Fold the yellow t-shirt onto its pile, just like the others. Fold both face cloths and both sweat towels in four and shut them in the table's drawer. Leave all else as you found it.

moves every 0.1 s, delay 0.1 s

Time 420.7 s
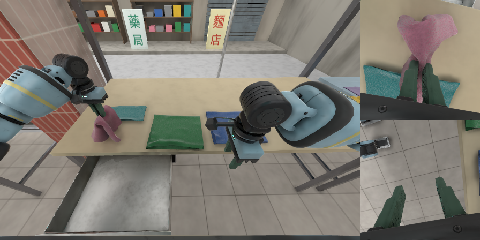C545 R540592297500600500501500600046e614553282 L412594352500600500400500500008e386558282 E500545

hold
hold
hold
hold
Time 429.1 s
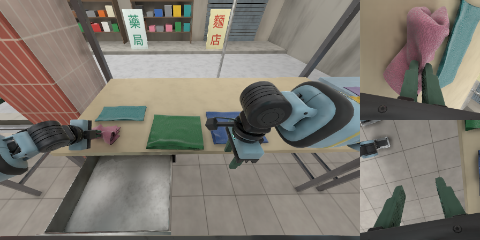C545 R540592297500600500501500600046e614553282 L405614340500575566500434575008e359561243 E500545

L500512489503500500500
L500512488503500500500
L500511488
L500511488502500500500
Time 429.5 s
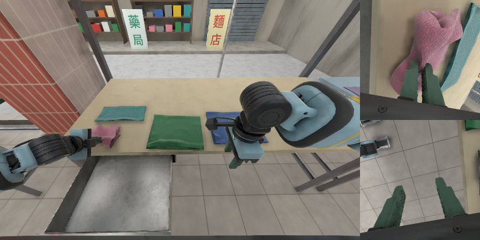C545 R540592297500600500501500600046e614553282 L405619335500573569500431573008e358561240 E500545

L500510488503500500500
L500509490
L500506493
L500503497501500500500
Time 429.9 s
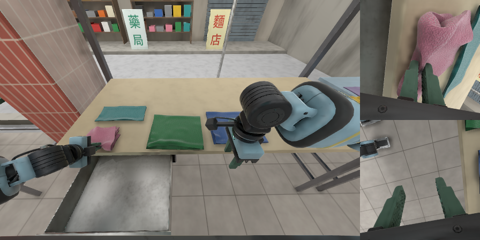C545 R540592297500600500501500600046e614553282 L405623331500571570500430571008e357561237 E500545

hold
hold
L500500500
L500500500501499500500
L500501498503499500500
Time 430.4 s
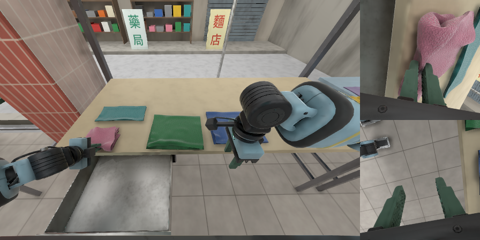C545 R540592297500600500501500600046e614553282 L405623330500570571500429570008e357560236 E500545

L499502496506500500500
L499503493511500501500
L499503491514500500500
L500503491515500500500
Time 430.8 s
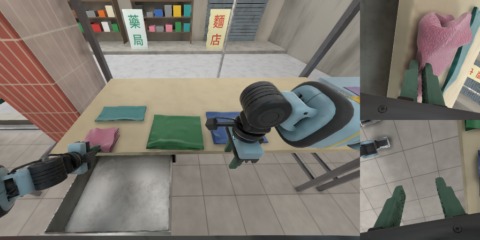C545 R540592297500600500501500600046e614553282 L405625328499562579500421562008e356561234 E500545

L500503491515500500500
L500503491515500500500
L500503491515500500500
L500503491515499500500
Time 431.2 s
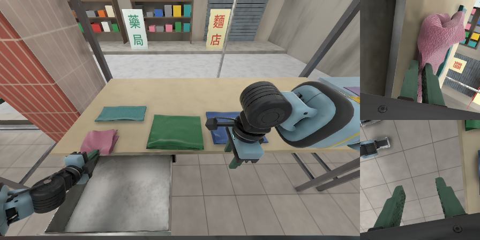C545 R540592297500600500501500600046e614553282 L405626324500544590500410544007e356562230 E500545

L500503491514499500500
L500503493512500500500
L500502495509500500500
L500501497
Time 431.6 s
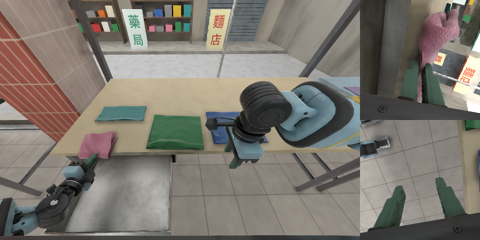C545 R540592297500600500501500600046e614553282 L405627320499526596500404526007e357567228 E500545

hold
hold
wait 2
L501499497
L502498492
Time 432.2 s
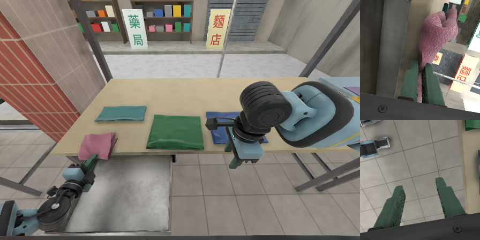C545 R540592297500600500501500600046e614553282 L405627320499524597500403524007e357568228 E500545

L502497487501501500500
L502496484
L503496482
L504496482500500501500
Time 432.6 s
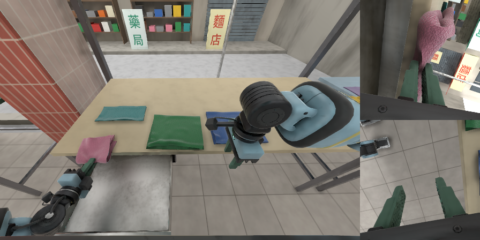C545 R540592297500600500501500600046e614553282 L406626313500524597500403524007e356566226 E500545

L503496482
L502497482
L502497482
L502497481
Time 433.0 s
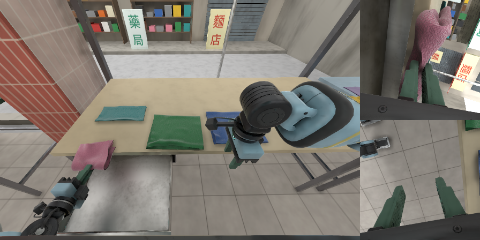C545 R540592297500600500501500600046e614553282 L408625305500525597501403525007e355562224 E500545

L503497482
L503497482
L502498482
L502498482
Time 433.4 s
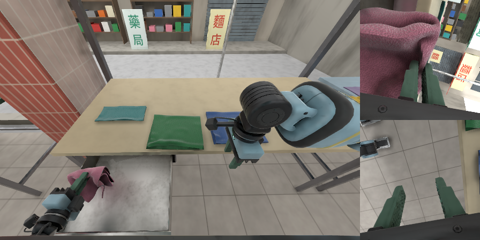C545 R540592297500600500501500600046e614553282 L409623297500525597500403525007e355560222 E500545

L501498486
L501499490
L501500495
hold
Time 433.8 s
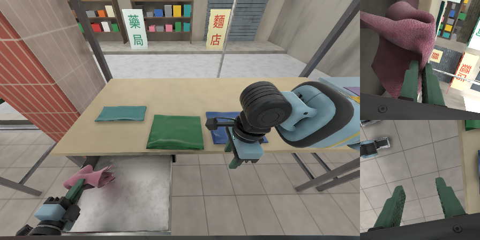C545 R540592297500600500501500600046e614553282 L409623291500525597500403525007e354558221 E500545

L500499500
L500499500501500500500
hold
hold
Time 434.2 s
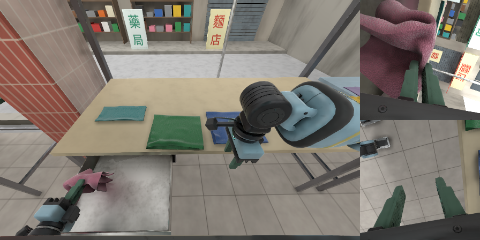C545 R540592297500600500501500600046e614553282 L409623291500524597500403524007e354558221 E500545

hold
hold
hold
hold
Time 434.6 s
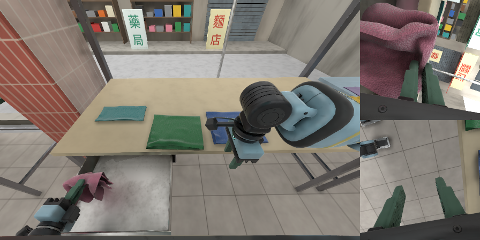C545 R540592297500600500501500600046e614553282 L409623291500524597500403524007e354558221 E500545

hold
hold
hold
hold
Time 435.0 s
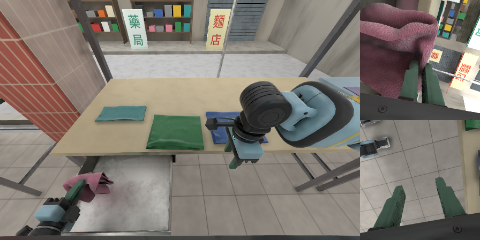C545 R540592297500600500501500600046e614553282 L409623291500524597500403524007e354558221 E500545

hold
hold
hold
hold
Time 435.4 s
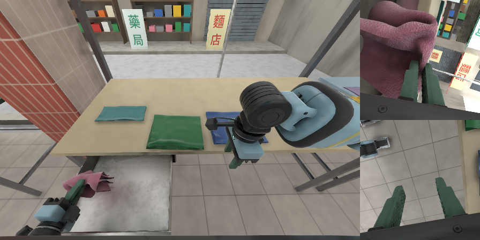C545 R540592297500600500501500600046e614553282 L409623291500524597500403524007e354558221 E500545

hold
hold
hold
hold
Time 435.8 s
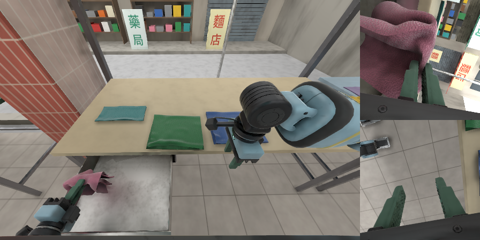C545 R540592297500600500501500600046e614553282 L409623291500524597500403524007e354558221 E500545

hold
hold
hold
hold
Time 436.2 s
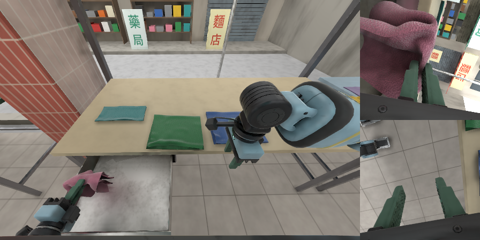C545 R540592297500600500501500600046e614553282 L409623291500524597500403524007e354558221 E500545

hold
hold
hold
hold
